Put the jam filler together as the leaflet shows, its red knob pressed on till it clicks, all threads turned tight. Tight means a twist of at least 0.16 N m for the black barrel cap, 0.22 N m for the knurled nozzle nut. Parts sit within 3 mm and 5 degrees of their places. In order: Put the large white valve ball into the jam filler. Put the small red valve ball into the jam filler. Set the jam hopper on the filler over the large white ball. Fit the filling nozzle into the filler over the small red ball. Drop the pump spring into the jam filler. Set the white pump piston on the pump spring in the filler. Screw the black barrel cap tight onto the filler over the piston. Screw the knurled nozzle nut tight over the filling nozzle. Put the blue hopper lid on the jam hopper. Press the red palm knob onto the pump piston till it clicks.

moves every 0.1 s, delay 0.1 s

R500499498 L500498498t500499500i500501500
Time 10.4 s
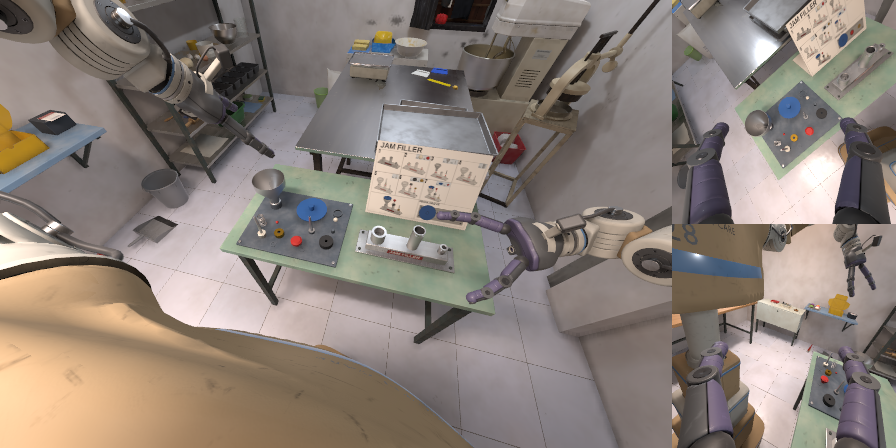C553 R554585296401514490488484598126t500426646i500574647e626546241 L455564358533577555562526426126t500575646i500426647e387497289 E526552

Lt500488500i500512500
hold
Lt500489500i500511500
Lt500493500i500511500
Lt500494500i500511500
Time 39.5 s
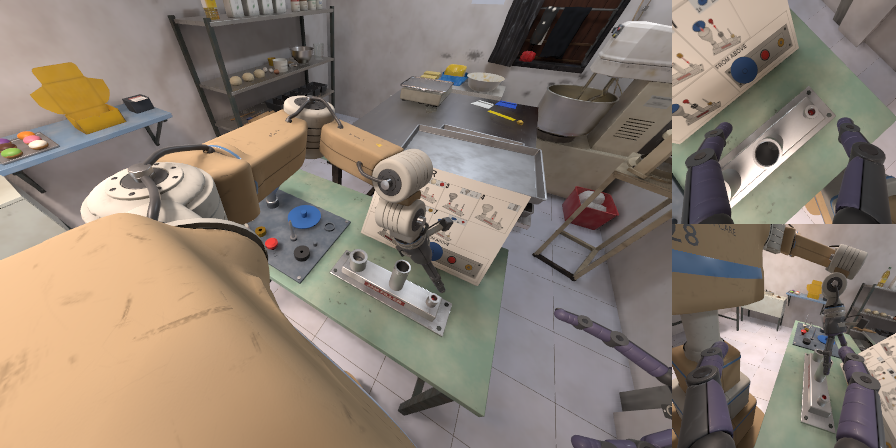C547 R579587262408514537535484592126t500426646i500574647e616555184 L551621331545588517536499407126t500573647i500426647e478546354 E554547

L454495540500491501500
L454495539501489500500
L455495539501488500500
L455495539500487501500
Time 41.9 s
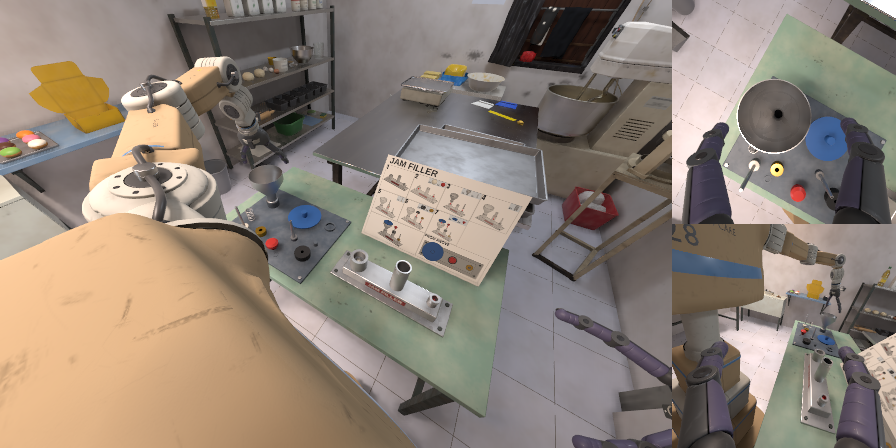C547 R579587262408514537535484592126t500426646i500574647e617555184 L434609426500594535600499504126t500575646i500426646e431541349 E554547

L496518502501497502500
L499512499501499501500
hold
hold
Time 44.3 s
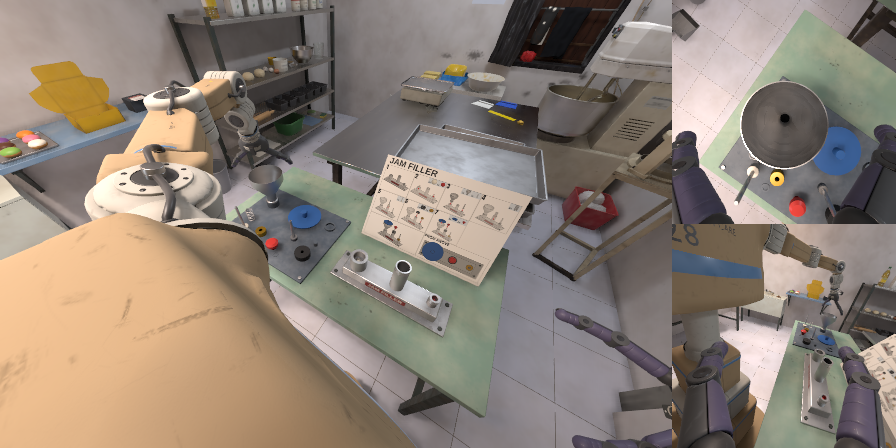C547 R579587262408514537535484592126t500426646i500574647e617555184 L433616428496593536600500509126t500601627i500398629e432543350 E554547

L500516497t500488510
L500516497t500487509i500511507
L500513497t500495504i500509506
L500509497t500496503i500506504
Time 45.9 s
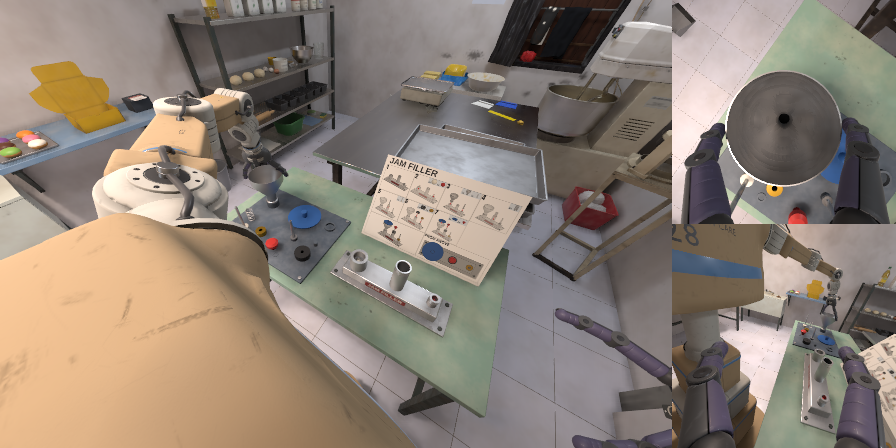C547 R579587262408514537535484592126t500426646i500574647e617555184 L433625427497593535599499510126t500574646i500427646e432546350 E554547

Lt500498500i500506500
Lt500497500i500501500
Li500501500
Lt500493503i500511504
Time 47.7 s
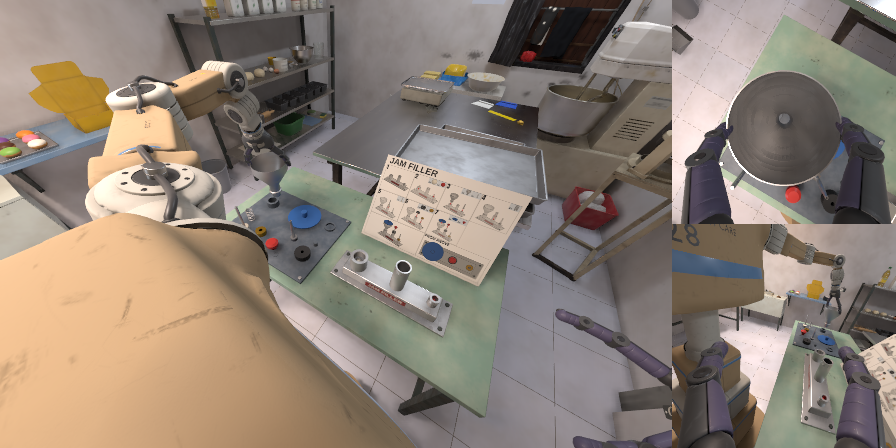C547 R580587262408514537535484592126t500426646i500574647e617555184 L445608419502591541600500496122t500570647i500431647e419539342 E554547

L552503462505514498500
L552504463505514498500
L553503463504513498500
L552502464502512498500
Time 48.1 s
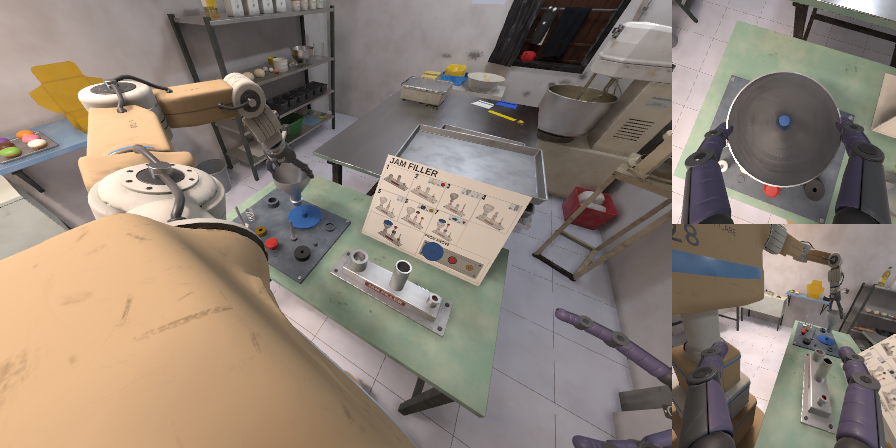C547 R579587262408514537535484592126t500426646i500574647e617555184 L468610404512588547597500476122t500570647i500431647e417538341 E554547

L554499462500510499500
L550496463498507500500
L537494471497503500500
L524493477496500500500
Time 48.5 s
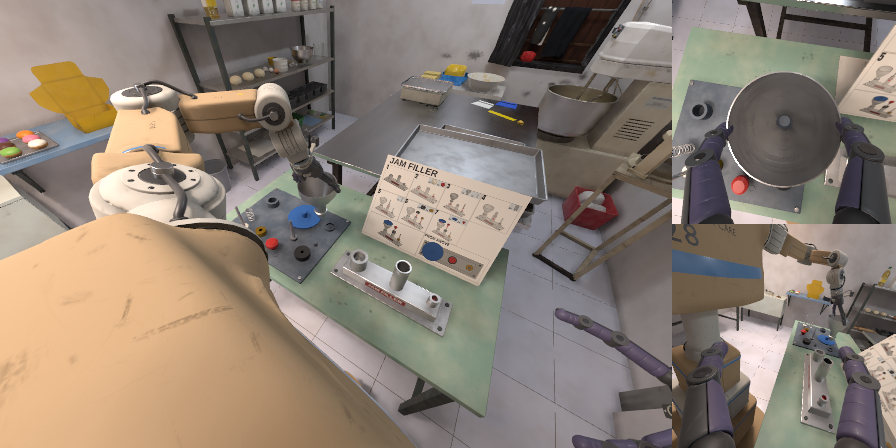C547 R579587262408514537535484592126t500426646i500574647e617555184 L490610389518588545593499464122t500570647i500431647e427542348 E554547

L517493480496499501500e524500511
Re499498504 L518493480496499501500e525492511
Re499500504 L519493480497498501500e527483510
Re500502503 L519489476496497502500e531474509
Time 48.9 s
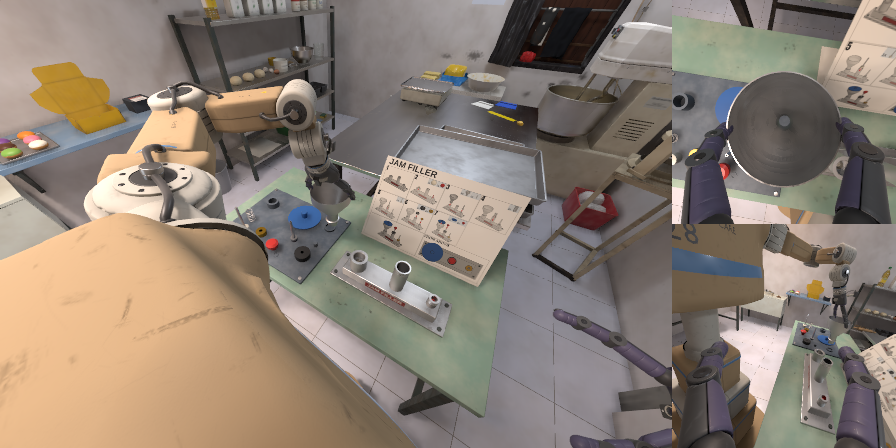C547 R579588262408514537535484592126t500426646i500574647e617555184 L499609381517590540594498466122t500570647i500431647e437539352 E554547

L520485471496496502500e534468507
L520483467496495502500e539464503
L523480459496494501500e544461499
L525476452497493501500e548455494
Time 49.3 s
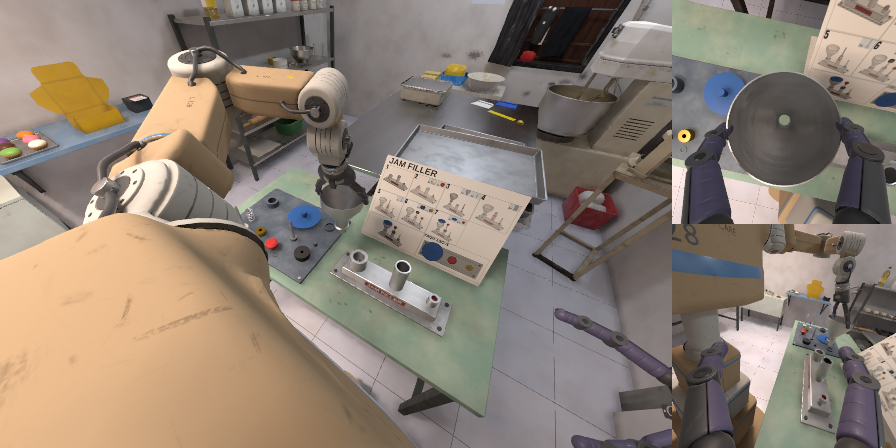C547 R579587262408514537535484592126t500426646i500574647e617555184 L507603368512593536596499472122t500570647i500431647e453524354 E554547

L523477452498495500500e547455487
L518482459499497500500e540461482
L514493468499498500500e533473484
L510504477e527489490
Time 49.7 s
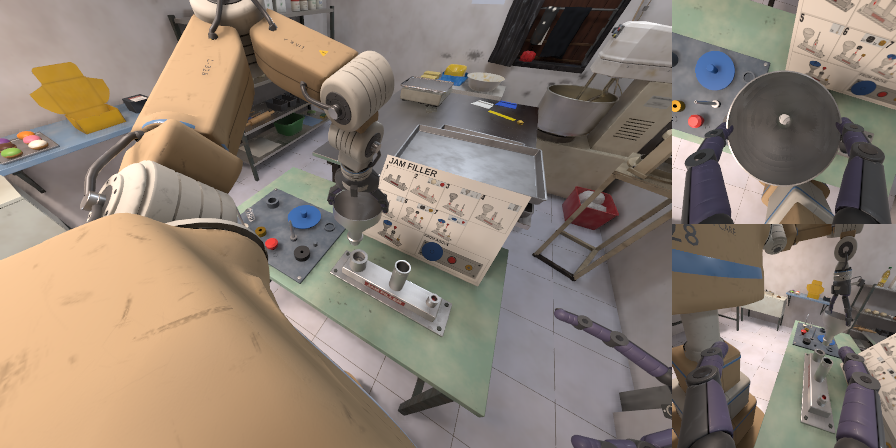C547 R579587262408514537535484592126t500426646i500574647e616555184 L516596351509593536598499479122t500570647i500431647e470507348 E554547

L505513487499500500500e519503498
L502517494e514510502
L500511497e508508502
hold
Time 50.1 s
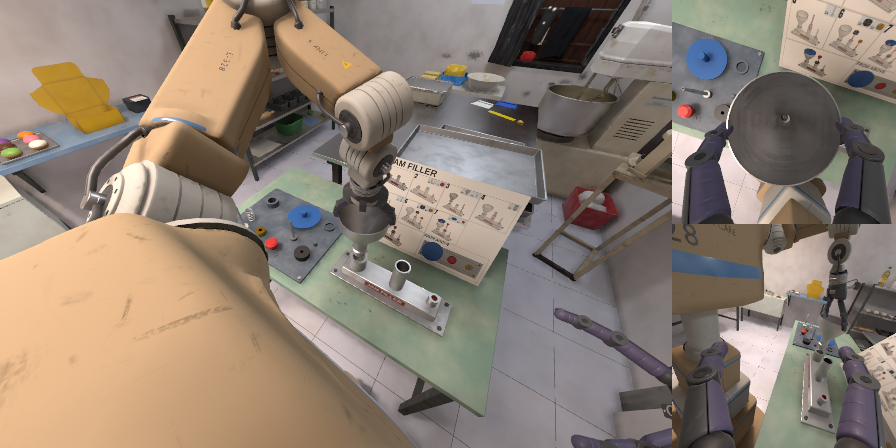C547 R579587262408514537535484592126t500426646i500574647e616555184 L518602346508593535598499480122t500570647i500431647e477509347 E554547

L499498498
hold
hold
hold
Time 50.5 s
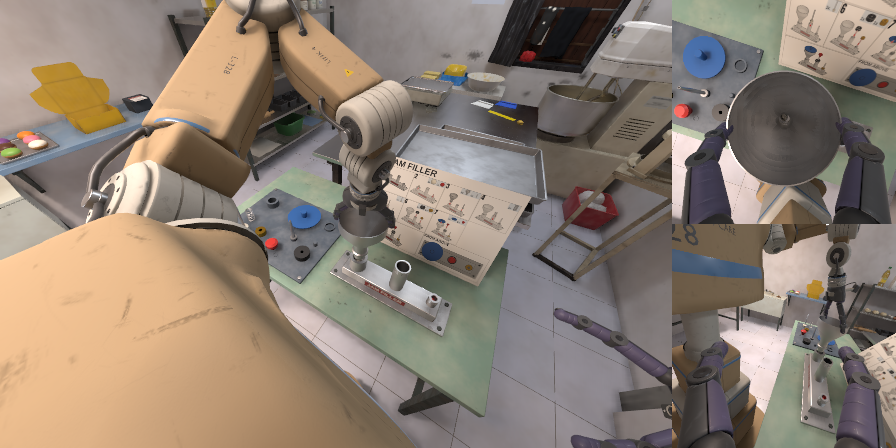C547 R579587262408514537535484592126t500426646i500574647e616555184 L518603346508593535598499480122t500570647i500431647e477509347 E554547

hold
hold
L499498499
hold
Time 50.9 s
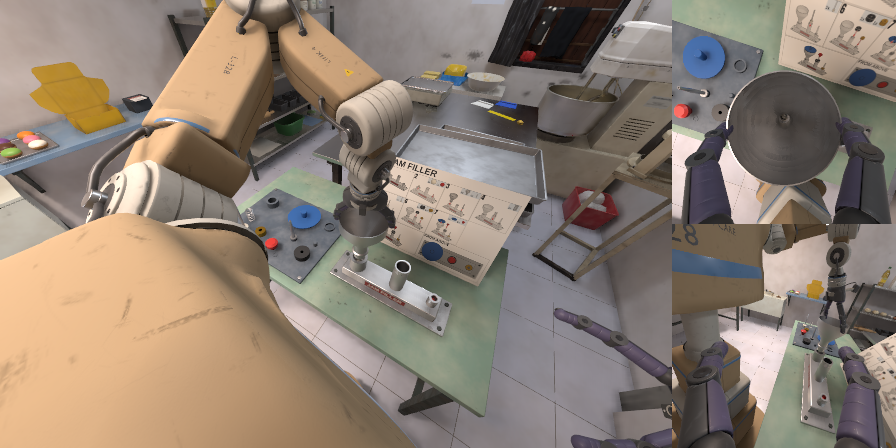C547 R579587262408514537535484592126t500426646i500574647e616555184 L518603346508593535598499479122t500570647i500431647e476509347 E554547

L499498499
hold
hold
L499500499501499499500
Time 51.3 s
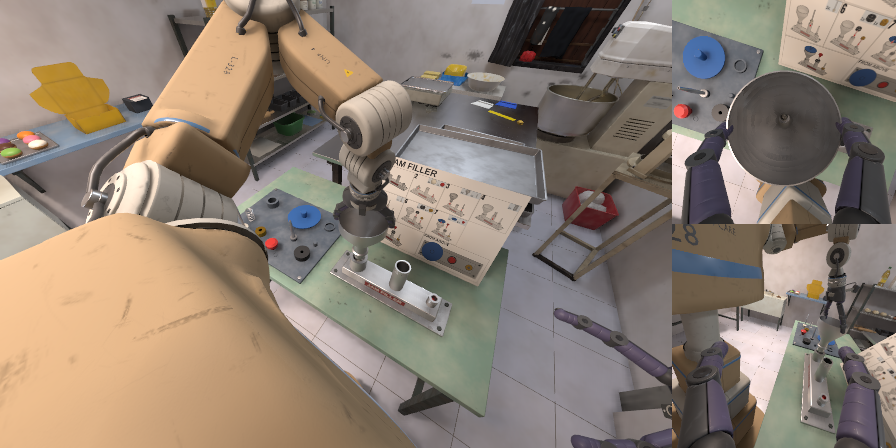C547 R579587262408514537535484592126t500426646i500574647e616555184 L518603346508593535598499479122t500570647i500431647e476509347 E554547

L499502500
L499505499
L499508499
L499511499
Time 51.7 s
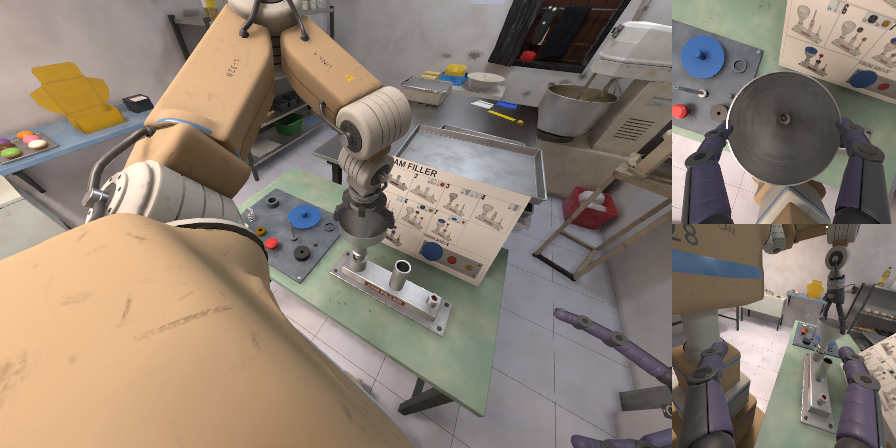C547 R579587262408514537535484592126t500426646i500574647e616555184 L518606347509593535598498480122t500570647i500431647e478512348 E554547

L499511499
L499510498
L499508498
L499504498
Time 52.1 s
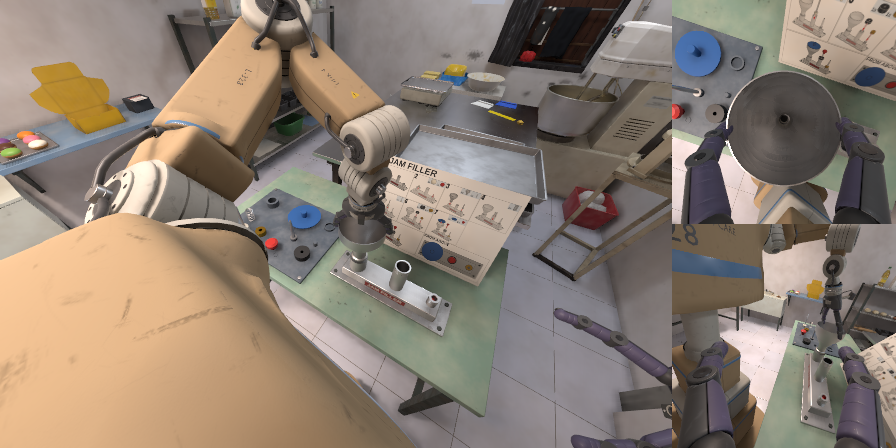C547 R579587262408514537535484592126t500426646i500574647e616555184 L518611347509593535598498480122t500570647i500431647e480515349 E554547

hold
hold
hold
L499500499t500487503i500523504
Lt500496501i500508502
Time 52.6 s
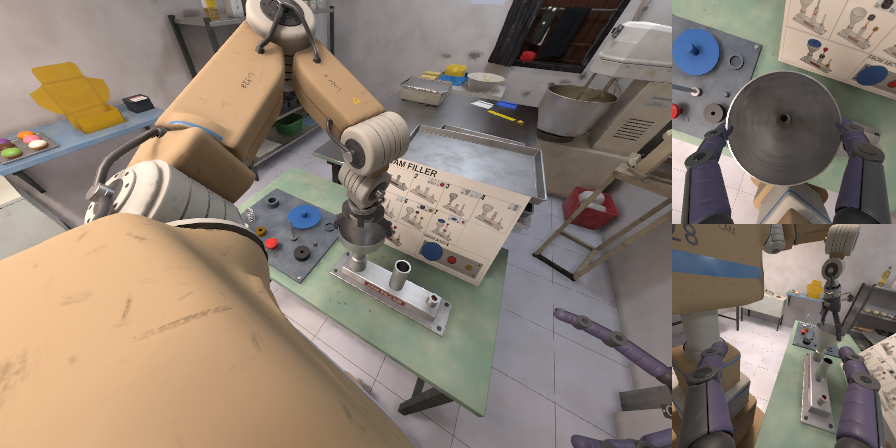C547 R579587262408514537535484592126t500426646i500574647e616555184 L518612347509593536598498480123t500570647i500431647e480516349 E554547

L499500499500499499500t500501500i500499500
L499499499t500503500i500497500
L499492499t500504499i500495499
L499484499500501500500t500510496i500489496
L499479499t500509495i500491496
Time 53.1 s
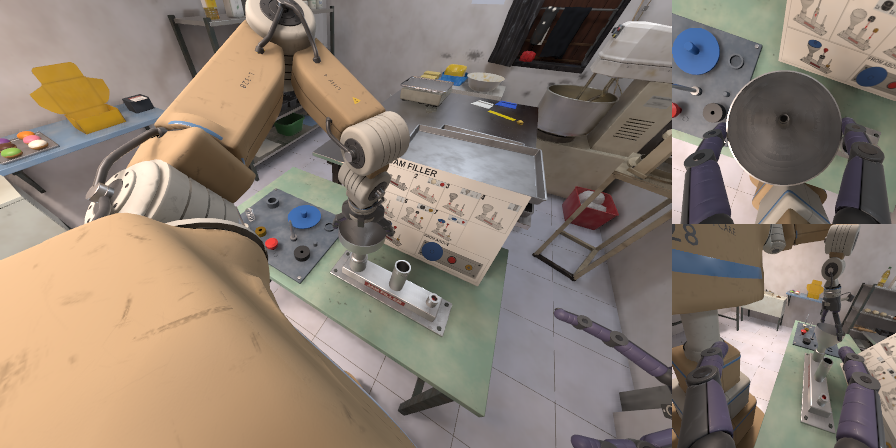C547 R579587262408514537535484592126t500426646i500574647e616555184 L518610347509593536598498481126t500575646i500426646e479514349 E554547

L499479499t500506497i500494497
L499486499t500501499
hold
hold
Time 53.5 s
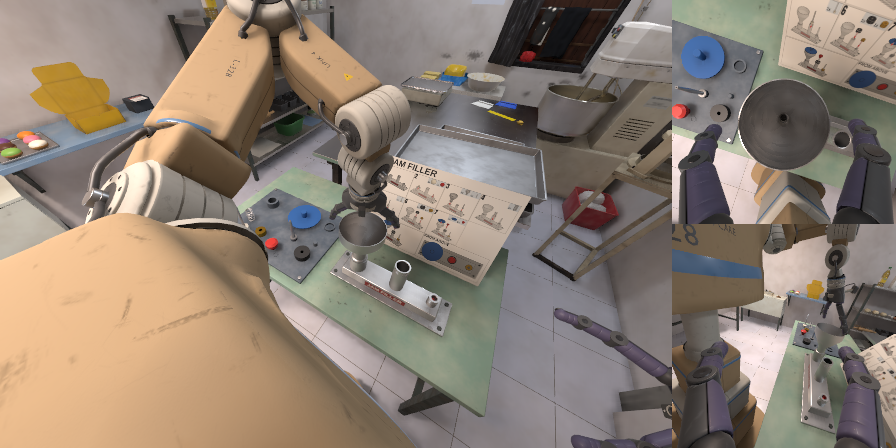C547 R579587262408514537535484592126t500426646i500574647e616555184 L518603347509593535598498480126t500582642i500419643e476511348 E554547

hold
L500487500t500491504i500506503e497491496
L500476503t500485504i500512504
L500475511501501500500t500487503
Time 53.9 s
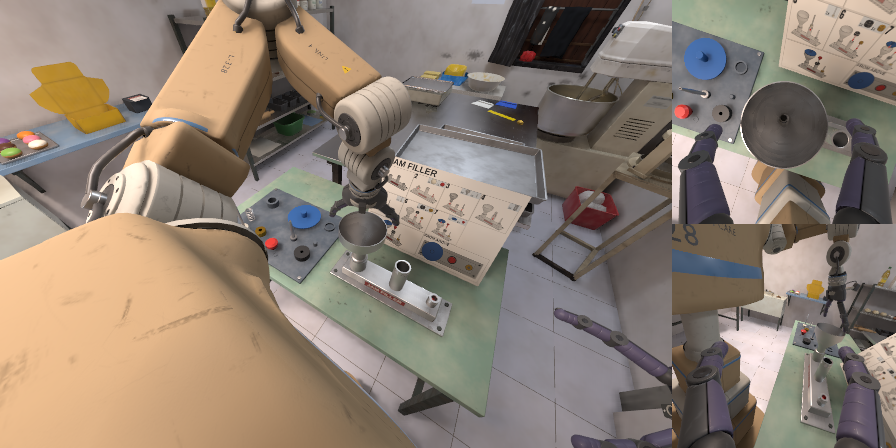C547 R579587262408514537535484592126t500426646i500574647e616555184 L518598347509593536598498480126t500574645i500423645e474507347 E554547

L498482521501502500500t500494501i500509502
L496495532501503500500i500514501
L493510538501504500500i500513500
L489522543501506500500t500495500i500512500
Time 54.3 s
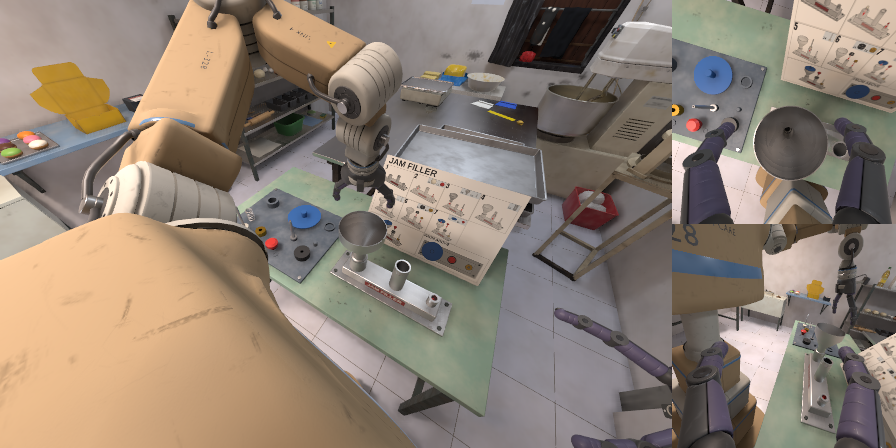C547 R579587263408514537535484592126t500426646i500574647e616555184 L517597360510593536597498476112t500568646i500439647e464511350 E554547

L483529545501508499500t500490500i500511500
L473532540501508499500t500490500i500512500
L462531534500505500500t500491500i500512500e456542505
L451526524500497501500t500493500i500512500
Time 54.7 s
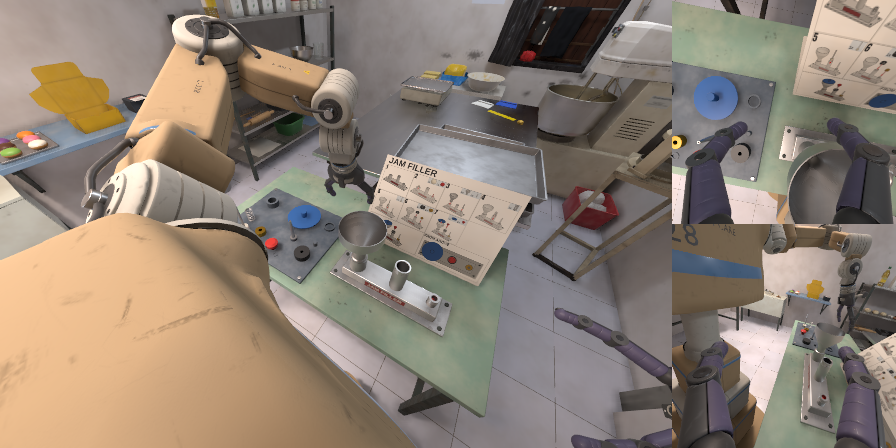C547 R579587262408514537535484592126t500426646i500574647e616555184 L506610378514593534594498466088t500557646i500452647e447526353 E554547

L444521515500489501500t500493500i500512500
L442517506500484500500t500492500i500512500
L442514501501482500500t500491500i500512500
L444513497501485501500t500491500i500512500
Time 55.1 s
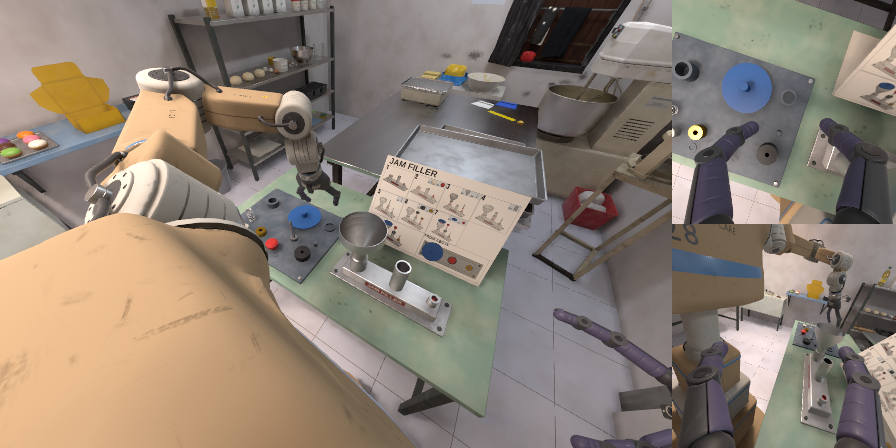C547 R579587262408514537535484592126t500426646i500574647e617555184 L481619382506593536599498487065t500548646i500466647e427539348 E554547

L447515494500488501500t500491500i500512500
L458518494500492501500t500491500i500506500e474513482
L469522495500494501500t500489500i500505500e484502489
L483522496t500488500i500504500e495498496
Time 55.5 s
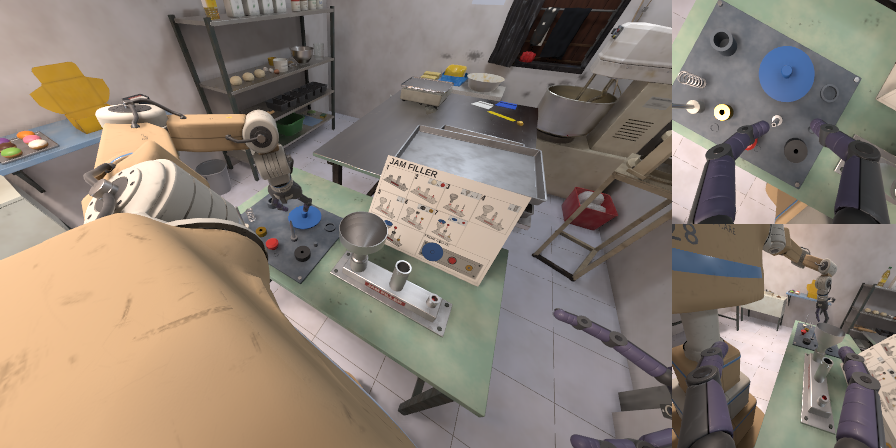C547 R579587263408514537535484592126t500426646i500574647e617555185 L463628380500593536600499501044t500536646i500476647e415545339 E554546

L494520498t500488500e502502500
L499511499t500498499i500503499e504501502
L500502498t500494498i500511497
Lt500497499i500503499
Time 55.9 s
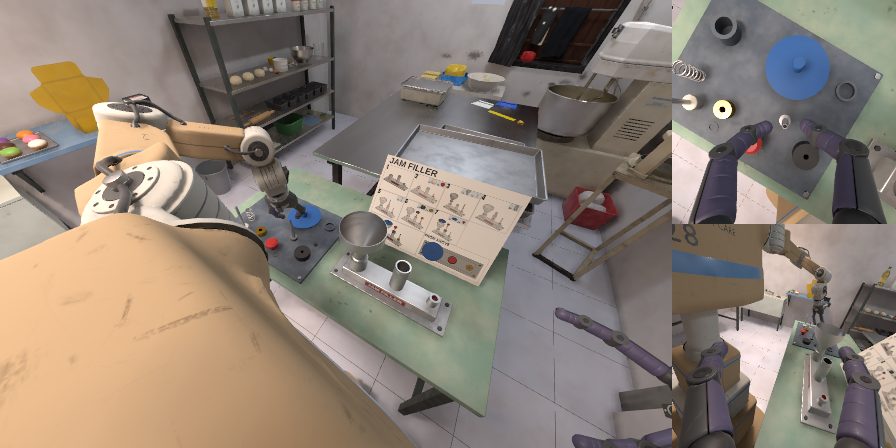C547 R579587262408514537535484592126t500426646i500574647e617555184 L461634380500593536600500501030t500527646i500481646e415545339 E554547

Lt500490498i500510497
Lt500498501i500495502
Lt500499500i500501500
Lt500501501i500493502
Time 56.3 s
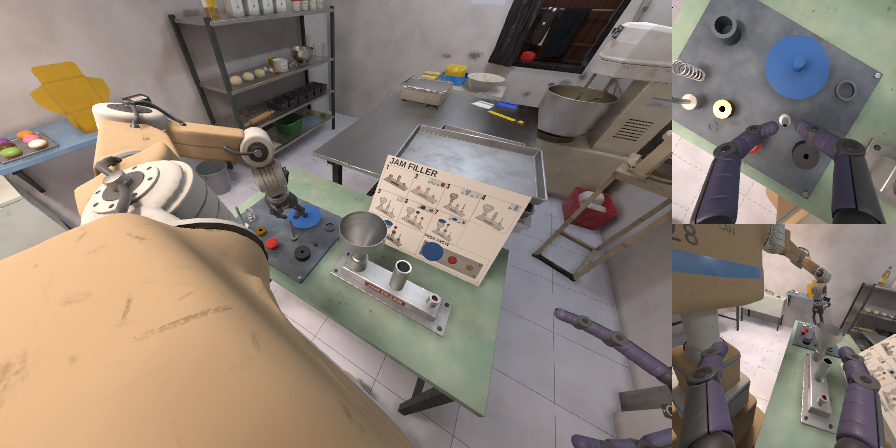C547 R579587262408514537535484592126t500426646i500574647e617555184 L461634380500593536600500501021t500522645i500484646e415545339 E554547

Lt500500501
hold
hold
L501509499
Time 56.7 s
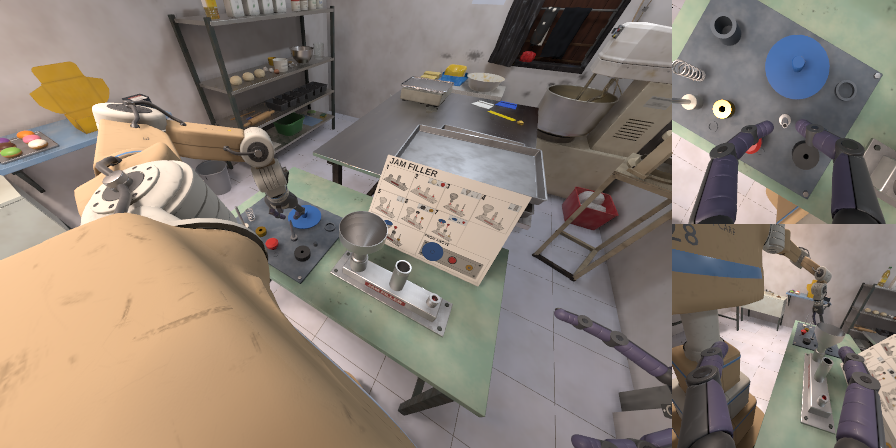C547 R579587262408514537535484592126t500426646i500574647e617555184 L461634380500593536600500501025t500522646i500480646e415545339 E554547

L501520499500501501500
L500526499
L500530498
L500525498
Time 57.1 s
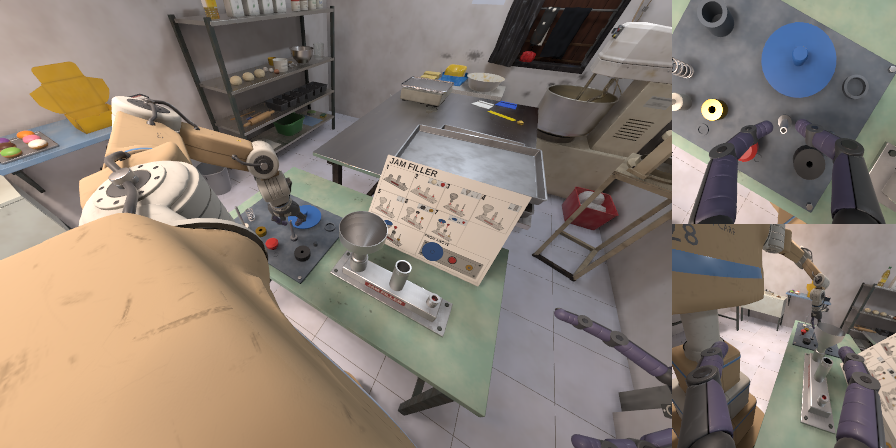C547 R579587263408514537535484592126t500426646i500574647e617555184 L462645380499593536600501500025t500522646i500480646e420545343 E554547

L500517498
L499509498
hold
hold
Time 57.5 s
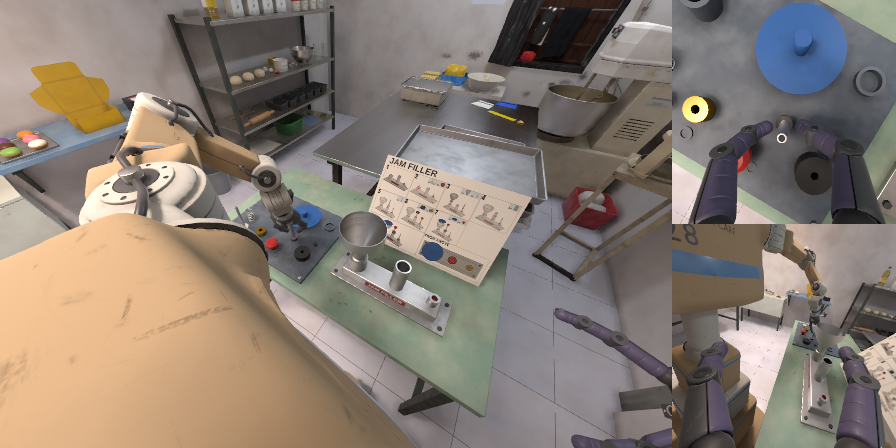C547 R579587262408514537535484592126t500426646i500574647e617555184 L461651380499593536600501500025t500522646i500479646e423545345 E554547

hold
Lt500494500i500504500
hold
Lt500494500i500505500
Lt500494500i500505500
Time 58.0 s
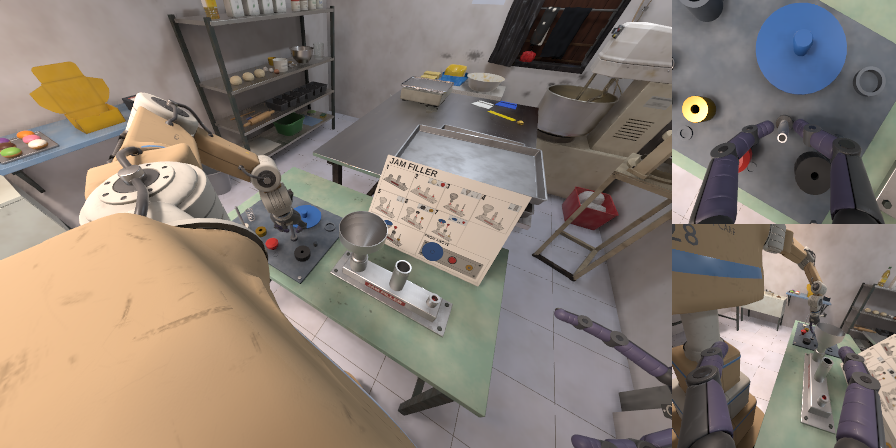C547 R579587262408514537535484592126t500426646i500574647e617555184 L462651380499593536600500500017t500517646i500482646e423545345 E554547

Lt500495500i500504500
Lt500494500i500505500
Lt500497500i500505500
Lt500496498i500505498
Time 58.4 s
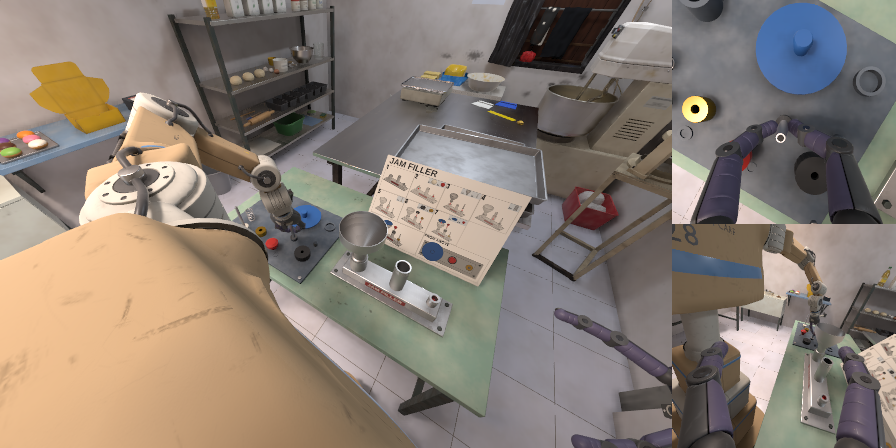C547 R579587262408514537535484592126t500426646i500574647e617555184 L462650380499593536600500500009t500512647i500486647e423545345 E554547

Lt500492496i500512495
Lt500487493i500518491
Li500518491
Lt500487494i500519491
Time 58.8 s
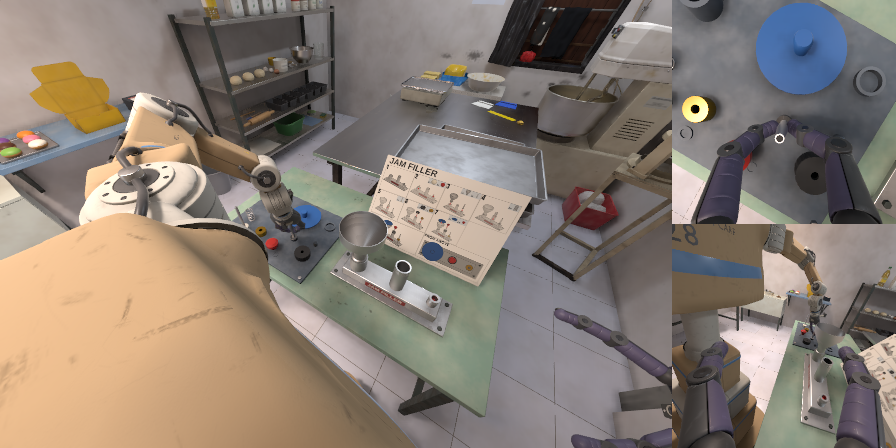C547 R579587262408514537535484592126t500426646i500574647e617555184 L461651380499593536600500500006t500510646i500487646e423545345 E554547

hold
hold
L500485499500501500500
L501470499501504500500
L503457501503511499500e477496484
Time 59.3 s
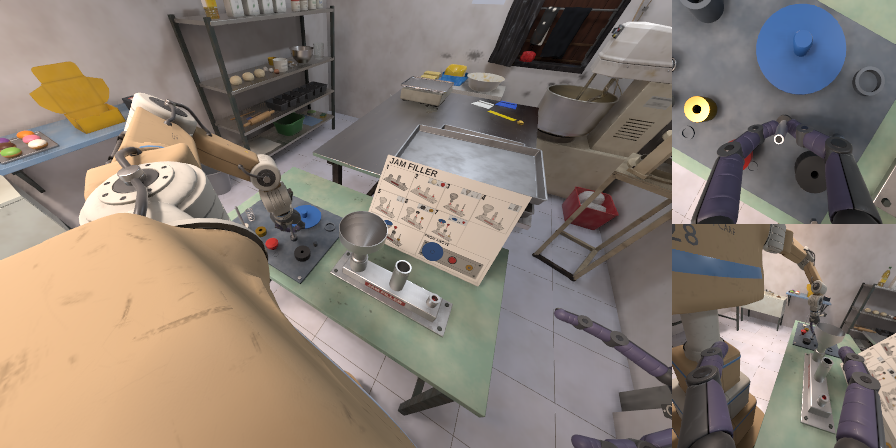C547 R579587262408514537535484592126t500426646i500574647e617555184 L462646380500593536600500499006t500510646i500487646e419545342 E554547

L504448503505518500500
L508441505507521500500
L515440506509522498500
L526446505509521497500
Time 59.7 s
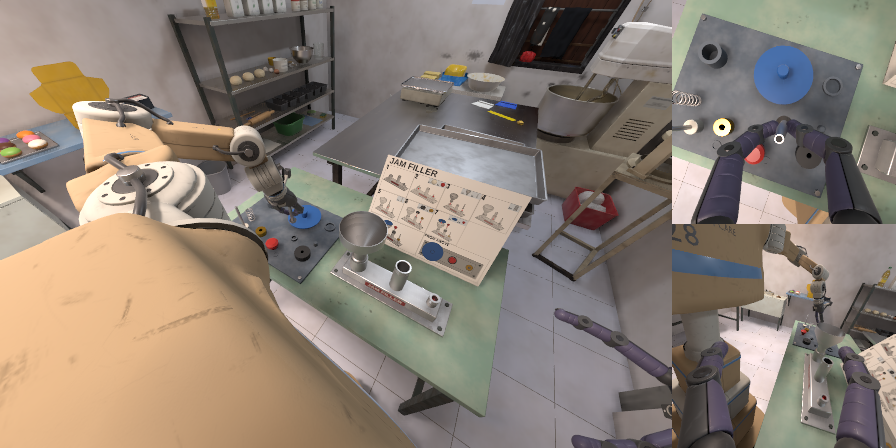C547 R579587262408514537535484592126t500426646i500574647e617555185 L465624382511590542596500473006t500510646i500487646e408543333 E554547

L537451502509520497500
L549467498509518496500
L557481494509517496500
L559492490507516496500
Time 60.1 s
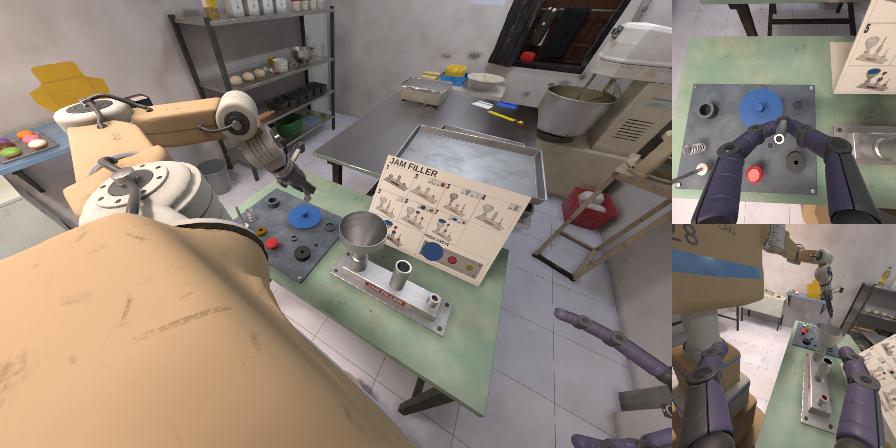C547 R580587263408514537535484592126t500426646i500574647e617555185 L483607383529583548585502447006t500510646i500487646e413542338 E554547

L561497487506516496500
L559497483504517496500
L559495478503518497500
L557492473501517498500
